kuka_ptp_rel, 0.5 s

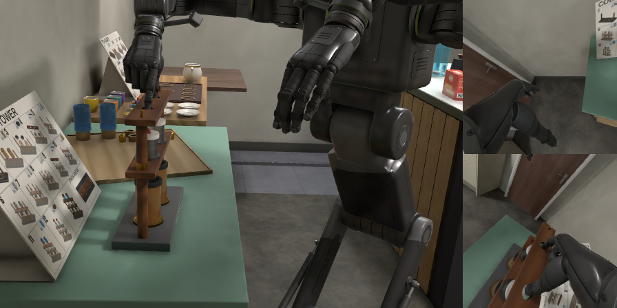R joints 94 64 -95 108 91 -51 0, 469 -233 284, 1 0 -100, 72 69 0, 61, tips 14 -4 125, 14 98 126, 6 45 63, -10 43 55, -22 42 51. L joints 113 49 -109 109 70 -66 66, 512 199 344, 0 0 -100, -100 0 0, 96, tips 15 12 123, 21 -106 124, 4 -106 125, -13 -107 122, -28 -104 102. Torso joints 379. Base. Camera 1140 632 528, -70 -65 -31, -69 72 4

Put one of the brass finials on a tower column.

R: PTP_REL {A1 3.58, A2 -0.34, A3 3.05, A4 -0.73, A5 3.62, A6 -5.53, A7 -0.26}
R: GRIP(65.0)
R: SET_thumb({thumb_x 0.9, thumb_y -2.0, thumb_z 0.0})
R: SET_index({index_x 0.9, index_y 2.6, index_z -0.1})
R: SET_middle({middle_x 0.0, middle_y -1.4, middle_z 8.8})
R: SET_ring({ring_x 0.2, ring_y -2.4, ring_z 7.9})
R: SET_little({little_x -0.6, little_y -1.4, little_z 5.0})
L: PTP_REL {A1 -0.52, A2 -0.04, A3 -0.26, A4 0.06, A5 -0.62, A6 0.39, A7 0.38}
SET_torso({t1 4.7})
